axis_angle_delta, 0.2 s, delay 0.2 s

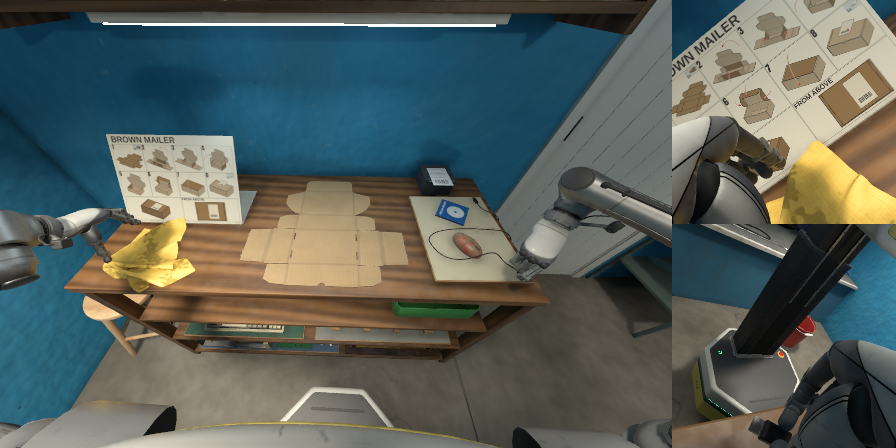R 470 -481 894, 1 1 -100, -72 70 0, 2, tips 18 38 122, 19 64 123, 7 48 68, -11 47 60. L 502 629 931, 14 0 -99, -99 -2 -14, 104, tips 9 10 133, 25 -112 135, 6 -113 135, -11 -113 131. Base. Head 3 47. Camera 133 4 1429, 67 3 -74, 5 -100 0

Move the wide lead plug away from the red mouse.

right position: 2.5 -1.8 -3.6; rotation: -0.04 0.01 1.00 15.4; gripper: 0.0; thumb: 0.1 1.1 -0.4; index: 0.1 -1.0 -0.4; middle: 0.0 0.0 0.0; ring: 0.0 -0.1 0.0
left position: 0.0 0.0 0.0; middle: 0.0 0.0 0.0
base: 0.0 0.0 0.0
